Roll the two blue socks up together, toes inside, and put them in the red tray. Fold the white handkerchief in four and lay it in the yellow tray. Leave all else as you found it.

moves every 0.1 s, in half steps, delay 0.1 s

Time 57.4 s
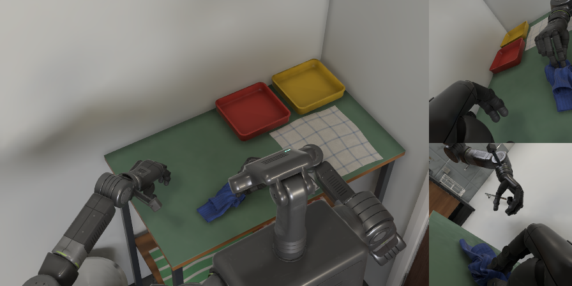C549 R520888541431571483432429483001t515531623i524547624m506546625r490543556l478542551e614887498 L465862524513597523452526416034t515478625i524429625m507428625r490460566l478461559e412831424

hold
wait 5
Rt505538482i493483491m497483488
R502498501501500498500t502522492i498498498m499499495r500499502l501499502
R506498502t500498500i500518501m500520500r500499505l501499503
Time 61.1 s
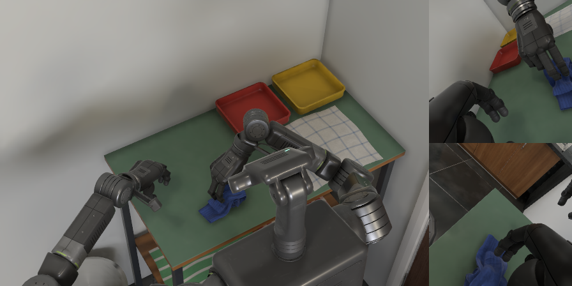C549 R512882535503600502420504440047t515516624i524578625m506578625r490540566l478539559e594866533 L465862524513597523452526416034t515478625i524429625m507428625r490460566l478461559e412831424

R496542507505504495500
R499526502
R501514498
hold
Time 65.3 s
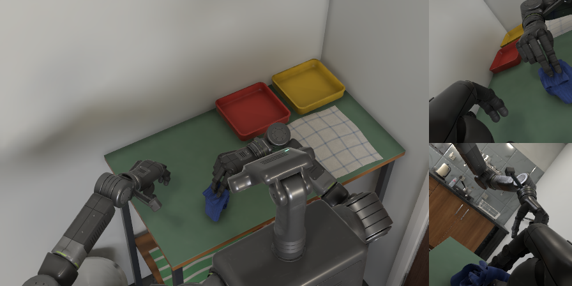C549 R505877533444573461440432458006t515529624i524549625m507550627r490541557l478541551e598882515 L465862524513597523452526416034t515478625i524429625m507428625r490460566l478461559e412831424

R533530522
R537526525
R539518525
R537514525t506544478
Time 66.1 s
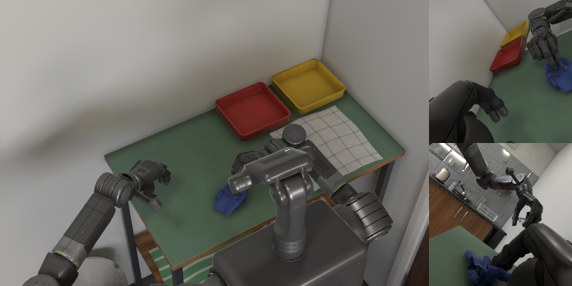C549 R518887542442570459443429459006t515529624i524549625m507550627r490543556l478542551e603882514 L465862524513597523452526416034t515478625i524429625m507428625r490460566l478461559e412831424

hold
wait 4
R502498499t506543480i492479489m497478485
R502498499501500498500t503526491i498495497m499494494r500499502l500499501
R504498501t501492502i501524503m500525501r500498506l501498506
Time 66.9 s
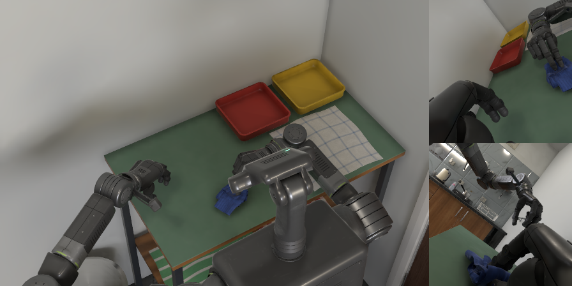C549 R519887542442571459442429459006t515529624i525550626m507551627r490543556l478542551e603882514 L465862524513597523452526416034t515478625i524429625m507428625r490460566l478461559e412831424

R506496502503500497500t500470501i500541501m500542499r500499506l500499506
R508494502503500497500t500464500i498541498m499538498r500499504l500499504
R506494502503500497500t500471498i497526496m499524497r500500502l500500502
R508500502504500495500t500473496i498509497m500508498r500500502l500500502
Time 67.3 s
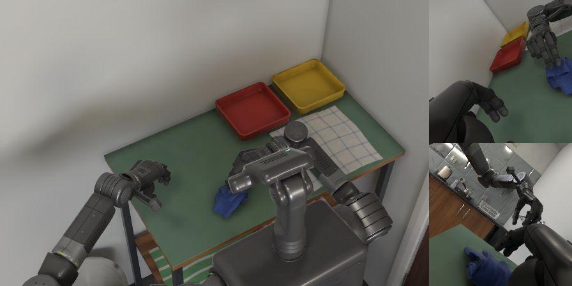C549 R519886543444573461441431458066t516513626i524595626m506594625r490541562l478540557e604881515 L465862524513597523452526416034t515478625i524429625m507428625r490460566l478461559e412831424

R508502502504500493500t500473496i500501500m500502500
R507500504507500489500t500472495r500500502l501500501
R507498504511500484500t499473494
R508496502511500482500t499474494l501499501
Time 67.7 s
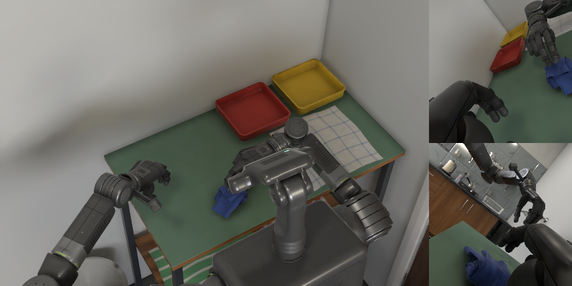C549 R520885544448578464437437455078t516503625i524596626m506596625r490541564l478540559e605879517 L465862524513597523452526416034t515478625i524429625m507428625r490460566l478461559e412831424

R504492499514500481500t499479494r500499501
R499484496517500476500
R490474491520498472500t499498500
R481466484524498467500t500513504
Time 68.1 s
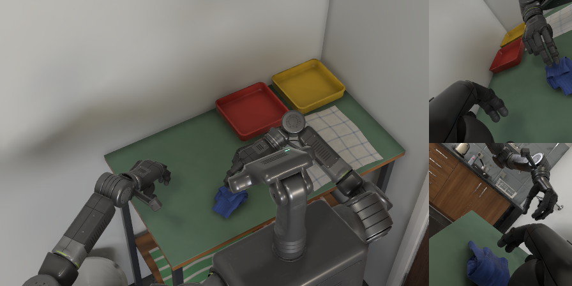C549 R521883544463589473427454449096t515480619i524596626m506596625r490540566l479539559e607876521 L465863524513597523452526416034t515478625i524429625m507428625r490460566l478461559e412831424

R477464479527498464500t500517505
R476464481527500464500
R478466483526500468500t500506501
R483474485519500476500
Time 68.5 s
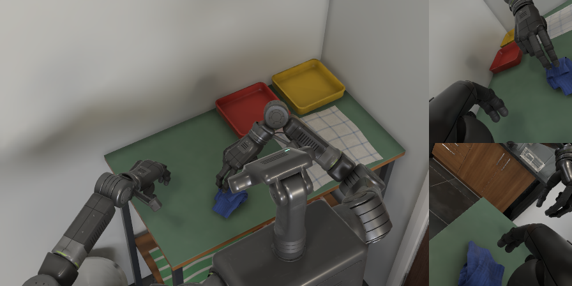C549 R517876541488599491420485442085t515496624i524596626m506596625r490540566l479539559e602868530 L465862524513597523452526416034t515478625i524429625m507428625r490460566l478461559e412831424

R491482489513500485500
R497490495505500491500
hold
hold
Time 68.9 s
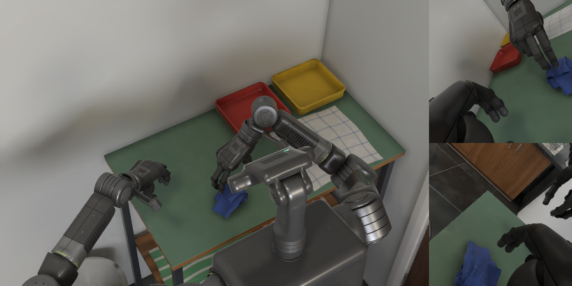C549 R516873540499600499419499441083t515497624i524596626m506596625r490540566l479539559e596863534 L465862524513597523452526416034t515478625i524429625m507428625r490460566l478461559e412831424

hold
hold
R501508496502498501500
R502520494502494501500
R502532494500494500500
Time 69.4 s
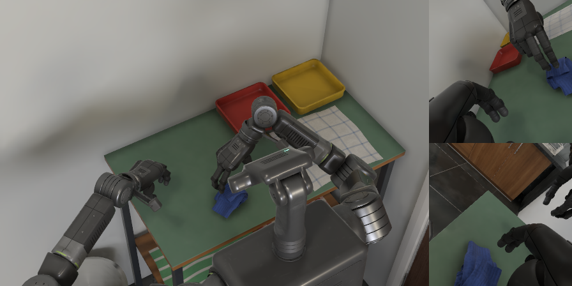C549 R516874540499600500419499441083t515497624i524596626m506596625r490540566l479539559e596863534 L465862524513597523452526416034t515478625i524429625m507428625r490460566l478461559e412831424

R502540494500494500500
R501544496500494500500
R501542496
R501536498
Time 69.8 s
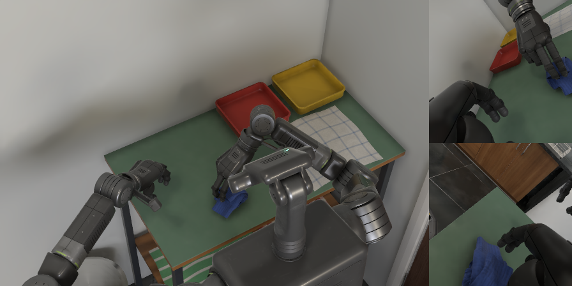C549 R516884539499600499422499437083t515497624i524596626m506596625r490540566l479539559e598867531 L465862524513597523452526416034t515478625i524429625m507428625r490460566l478461559e412831424

R501530498499500502500
R501522498
R502514499499500502500
hold
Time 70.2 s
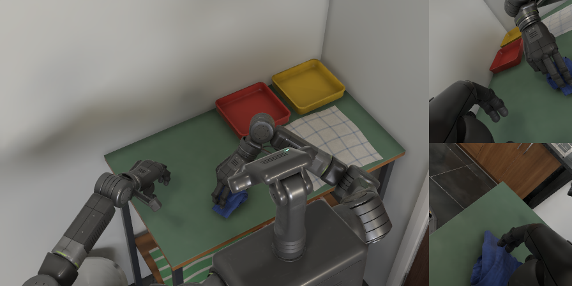C549 R515889539498600499423498437083t515497624i524596626m506596625r490540566l479539559e599869530 L465862524513597523452526416034t515478625i524429625m507428625r490460566l478461559e412831424

hold
hold
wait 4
R502500499t500506500i500495500m500495500
Rt500512500i500490500m500489500
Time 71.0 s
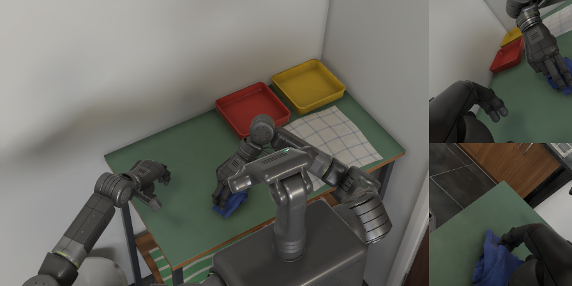C549 R516890539498600499423498437083t515498624i524596626m506596625r490540566l479539559e599869529 L465862524513597523452526416034t515478625i524429625m507428625r490460566l478461559e412831424

R501500498t500512500i500489500m500488500
Rt500512500i500489500m500488500
Rt500511500i500489500m500488500
Rt500511500i500489500m500488500
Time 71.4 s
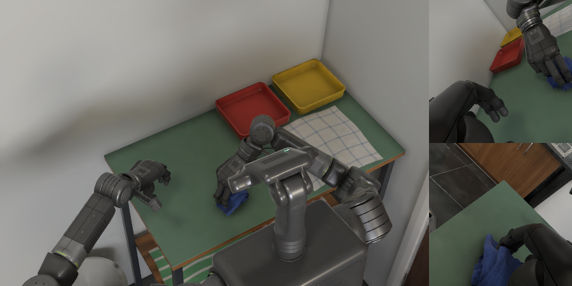C549 R516891539498600499423498437054t515512624i524582626m506581625r490540566l479539559e599869529 L465862524513597523452526416034t515478625i524429625m507428625r490460566l478461559e412831424

Rt500509500i500488500m500488500
Rt500509500i500487500m500487500
Rt500510500i500493500m500494500
Rt500510500i500493500m500494500
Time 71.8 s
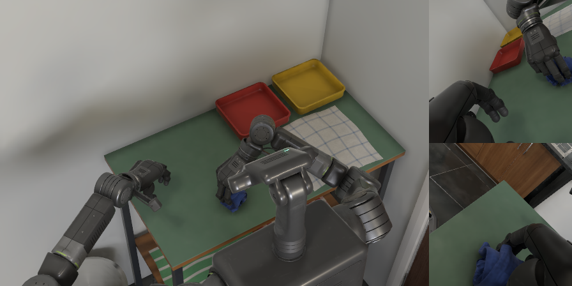C549 R516891539498600499423498437028t515523625i524567626m506566626r490540566l479539559e599869529 L465862524513597523452526416034t515478625i524429625m507428625r490460566l478461559e412831424

Rt501514496i499490497m500491496r500500499l500500499
Rt503529489i497481494m499482493r500500497l500500497
Rt504533485i497480492m499480491
Rt503526489i498485495m499486494r500500497l501500497
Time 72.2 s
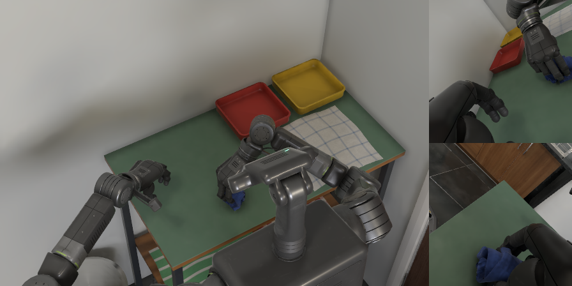C549 R516891539498600499423498437011t516533623i523559624m506559624r491540564l479539558e599869529 L465862524513597523452526416034t515478625i524429625m507428625r490460566l478461559e412831424

Rt502519493i498489496m499490496r500500497l501501498
Rt501512496i498493498m499493498l501501498
Rt500509498i499494499m500494499r500500497l500500498
Rt500506499i499495499m500495499l500500498
Rt500505499r499501497l500500498
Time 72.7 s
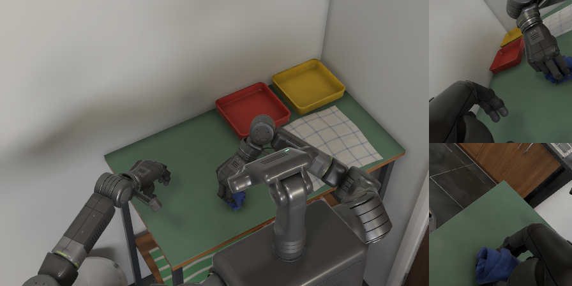C549 R516891539498600499423498437013t516531624i524558625m506559625r491540560l479540554e599869529 L465862524513597523452526416034t515478625i524429625m507428625r490460566l478461559e412831424

Rt500505499i499496499m500496499r499501499l500501499
Rt500501500i500498500m500498500r499501501l500501501
Rr500500504l500500503
Rr500500504l500499504
Rr500500504
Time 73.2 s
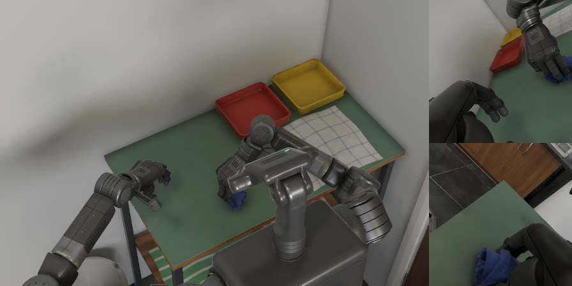C549 R516891539498600499423498437016t516527625i524558626m506559626r490541561l478540555e599869529 L465862524513597523452526416034t515478625i524429625m507428625r490460566l478461559e412831424

R501488498500502500500l501499502
R499474496498504501500r500500502l501500502
R495454495497506503500
R491438493497510503500l500500501
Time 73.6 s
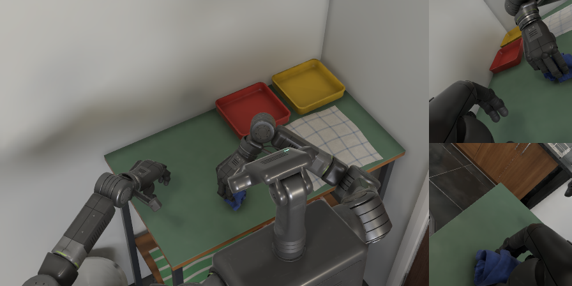C549 R515887538497600498421496438016t516527625i524558626m506559626r490541564l479539558e599869530 L465863524513597523452526416034t515478625i524429625m507428625r490460566l478461559e412831424

R494428498497514503500
R499430512496516505500
R508438538496518505500
R518446563496520507500t500504499
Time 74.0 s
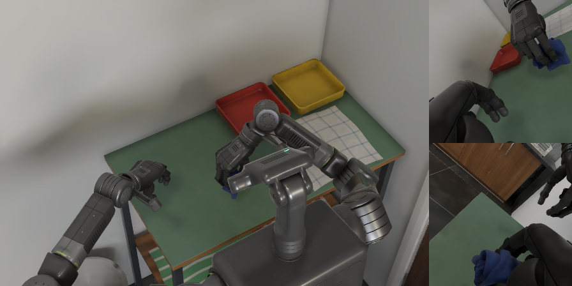C549 R514873540494600496415492447016t515527625i524558626m506559626r490541564l479539559e597865533 L465862524513597523452526416034t515478625i524429625m507428625r490460566l478461559e412831424

R525456575498522508500
R527462576498520508500
R520472562499516504500
R512482539499510502500
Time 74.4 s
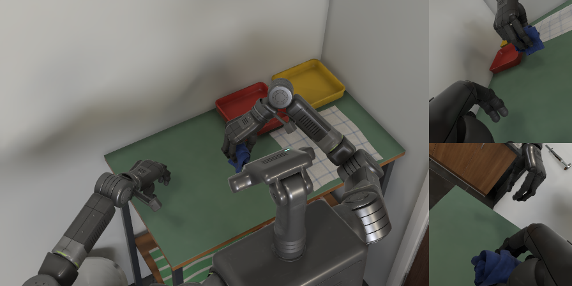C549 R519864556488599495409487461016t515527625i524558626m506559626r490541564l479539559e600860536 L465862524513597523452526416034t515478625i524429625m507428625r490460566l478461559e412831424

R507490519499506502500
hold
hold
hold
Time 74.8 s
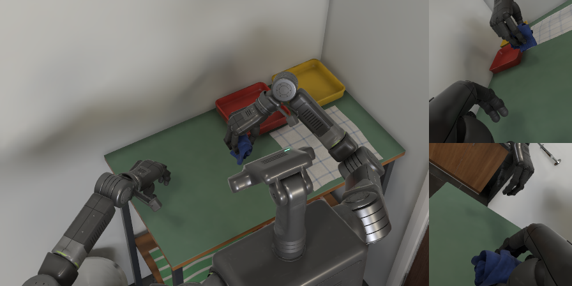C549 R520862559487599495408486464016t515527625i524558626m506559626r490541564l479539559e601858537 L465862524513597523452526416034t515478625i524429625m507428625r490460566l478461559e412831424

hold
B500499500
B500491497
B500477491
B501463485
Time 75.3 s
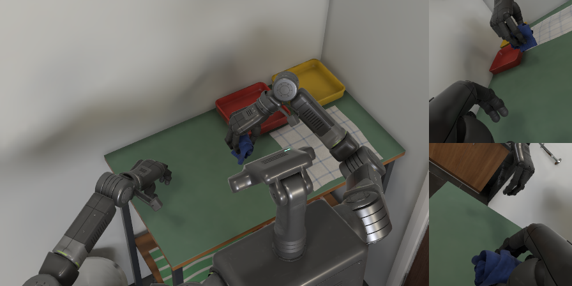C549 R522862560487599495407487465016t515527625i524558626m506559626r490541564l479539559e602858537 L466863525514596523452527416034t515478625i524429625m507428625r490460566l478461559e413831425

B501454482
B500451482
B500456484
B501468488
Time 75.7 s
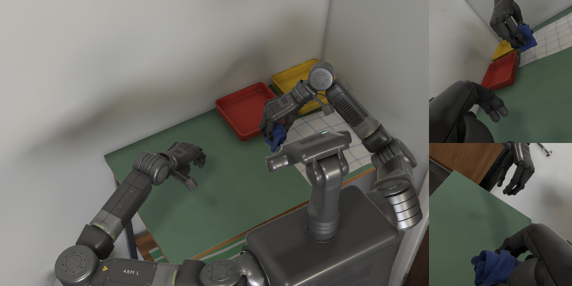C549 R551863574486599496406485470016t515527625i524558626m506559626r490541564l479539559e629858546 L493862542514597521447525419034t515478625i524429625m507428625r490460566l478461559e433831445

R490494491 B501484494
hold
hold
hold
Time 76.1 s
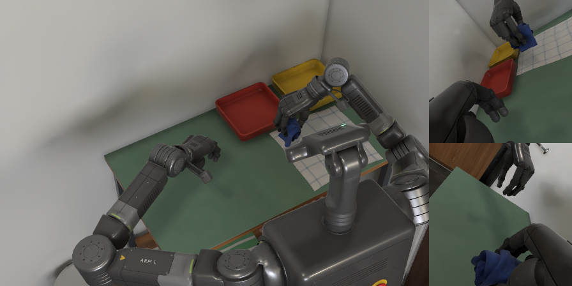C549 R553862575487599496405486471016t515527625i524558626m506559626r490541564l479539559e633858547 L496863544515597522446526420034t515478625i524429625m507428625r490460566l478461559e436831448

hold
hold
hold
hold
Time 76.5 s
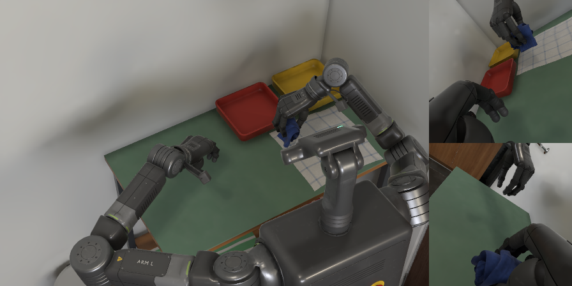C549 R554862575486599496405486471016t515527625i524558626m506559626r490541564l479539559e633858547 L497862544514597522446526420034t515478625i524429625m507428625r490460566l478461559e436831449

hold
hold
hold
hold
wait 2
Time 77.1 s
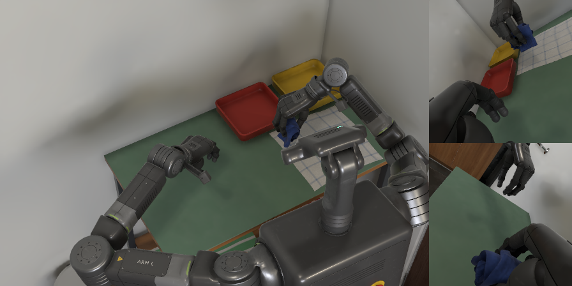C549 R554862575487599496405486471016t515527625i524558626m506559626r490541564l479539559e633858547 L497862544514597522446526420034t515478625i524429625m507428625r490460566l478461559e436831449

hold
R497500510500506500500
R494502523500512500500
R486506542500522500500
R480508559500530500500
R477510568500534500500
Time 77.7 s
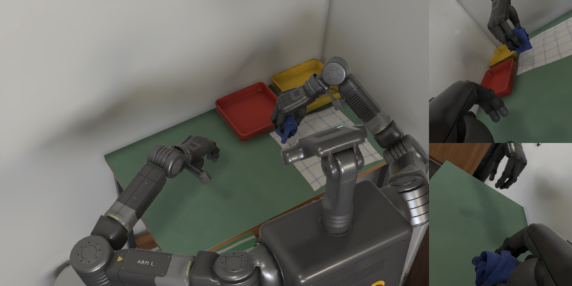C549 R552863581486599497403486480016t515527625i524558626m506559626r490541564l479539559e632858548 L497862544514597522446526420034t515478625i524429625m507428625r490460566l478461559e436831449

R476510570502536501500
R476512572502538501500
R474512572502538501500
R473510574502538501500
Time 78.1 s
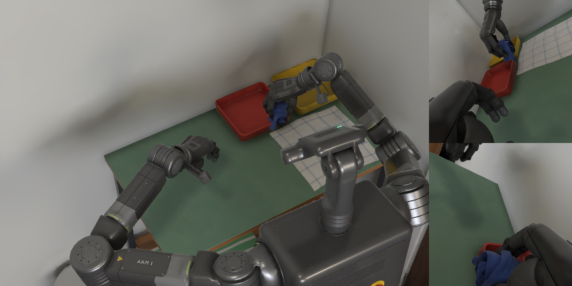C549 R547866596486599500401486506016t515528625i524558626m506559626r490541564l479539559e627857550 L497862544514597522446526420034t515478625i524429625m507428625r490460566l478461559e436831449

R474512572502538501500
R476520564502534499500
R477528554501526498500
R477542537501516498500
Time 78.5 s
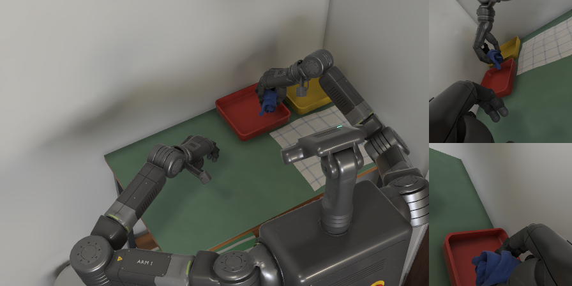C549 R541870612487599504406487532015t515528625i524558626m506559626r490541564l479539559e619854552 L497862544514597522446526420034t515478625i524429625m507428625r490460566l478461559e436831449

R478554521501508496500
R476558512500504494500
R472554511498502493500
R470542512497500489500
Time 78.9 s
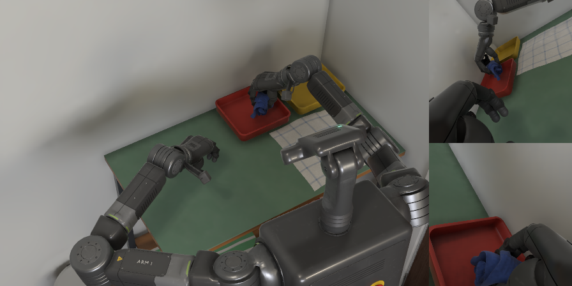C549 R536881618491599504409490540015t515528625i524558626m506559626r490541564l479539559e612855552 L497862544514597522446526420034t515478625i524429625m507428625r490460566l478461559e436831449

R472530511495500488500
R479516509496500491500
R486506505498500493500
hold
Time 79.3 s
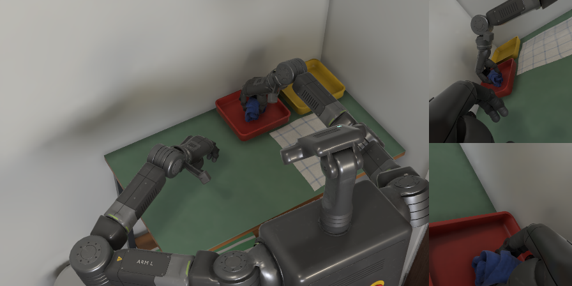C549 R531889621498600500408498540015t515528625i524557626m506558626r490541564l479539559e602851553 L496863544514597522446526420034t515478625i524429625m507428625r490460566l478461559e436831449

R501498498
hold
hold
hold
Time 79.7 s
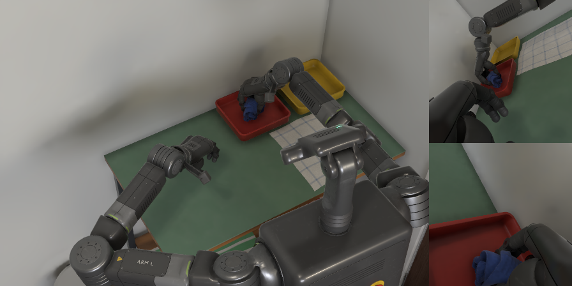C549 R530889621500600500408500540015t515528625i524557626m506558626r490541564l479539559e600850553 L497862544515597522446526420034t515478625i524429625m507428625r490460566l478461559e436831449

Rt500499500i500504500m500504500r500500501
Rt500492500i500515500m500514500l500500501
Rt500487500i500519500m500520500r500500501
R500498500t500487499i500517499m500517499
Rt500492499m500509499
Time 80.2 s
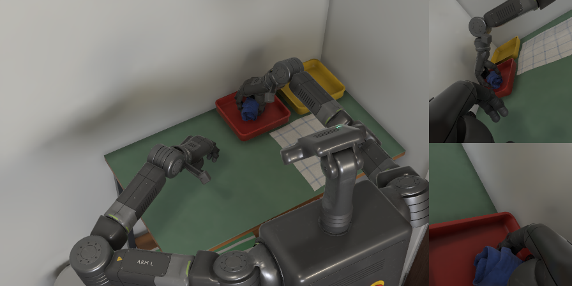C549 R530889621500600500408500540041t515518625i524573626m506575626r490541565l478539559e600850553 L496862544515597522446526420034t515478625i524429625m507428625r490460566l478461559e436831449

R501496498t500497500
Ri500502500
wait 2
R500496500
R498496499
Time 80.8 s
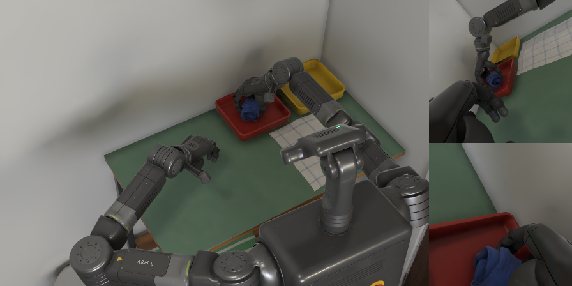C549 R530889621500600500408500540053t515513625i524580625m506580625r490541565l478539559e600849553 L497862544515597522446526420034t515478625i524429625m507428625r490460566l478461559e436831449

hold
R498496499
hold
R500494500
